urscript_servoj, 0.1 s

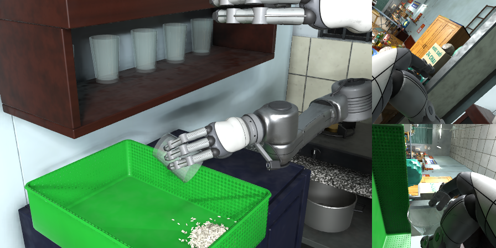R joints 84 0 -77 70 -9 -24 37, 642 409 170, 79 43 -43, -25 88 41, 56, tips 12 13 134, 26 84 136, 7 87 135, -11 85 132. L joints 126 8 73 129 -52 -88 -3, 442 524 504, 99 -2 -14, -4 -99 -13, 104, tips 9 10 133, 25 -112 135, 7 -113 135, -11 -113 131. Torso joints 767. Camera 202 975 539, 56 -74 -38, -80 -60 0
servoj([1.4594, 0.0045, -1.3446, 1.2149, -0.1489, -0.4187, 0.6533]) # right
rq_move(117) # right
set_thumb([0.012, 0.013, 0.134]) # right
set_index([0.026, 0.084, 0.136]) # right
set_middle([0.007, 0.087, 0.135]) # right
set_ring([-0.011, 0.085, 0.132]) # right
servoj([2.1966, 0.1427, 1.2825, 2.2503, -0.9144, -1.5296, -0.0511]) # left
rq_move(0) # left
set_thumb([0.009, 0.010, 0.133]) # left
set_index([0.025, -0.112, 0.135]) # left
set_middle([0.007, -0.113, 0.135]) # left
set_ring([-0.011, -0.113, 0.131]) # left
set_torso([0.767])

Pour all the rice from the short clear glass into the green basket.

servoj([1.5398, 0.0116, -1.3883, 1.2164, 0.0749, -0.4658, 0.6902]) # right
rq_move(154) # right
set_thumb([0.015, 0.045, 0.128]) # right
set_index([0.024, 0.066, 0.132]) # right
set_middle([0.006, 0.078, 0.133]) # right
set_ring([-0.011, 0.080, 0.130]) # right
servoj([2.1971, 0.1422, 1.2820, 2.2502, -0.9152, -1.5300, -0.0511]) # left
